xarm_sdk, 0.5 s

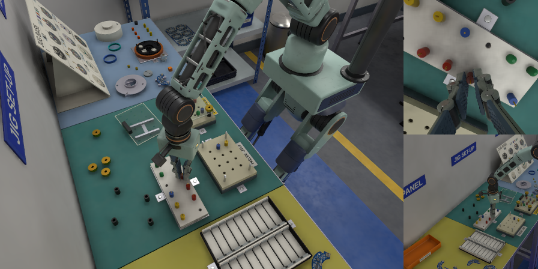R 554 114 47, 0 0 -100, 68 -74 0, 11. Base. Camera 724 527 756, -32 -56 -77, -87 49 0
arm.set_servo_cartesian([554.3, 114.3, 46.7, -179.8, 0.0, 42.7])
arm.set_gripper_position(70)
base.move(0.0, 0.0, 0.0)

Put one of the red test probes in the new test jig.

arm.set_servo_cartesian([517.9, 113.7, 110.2, -179.9, -0.2, 44.1])
arm.set_gripper_position(0)
base.move(-0.1, 0.2, 0.0)
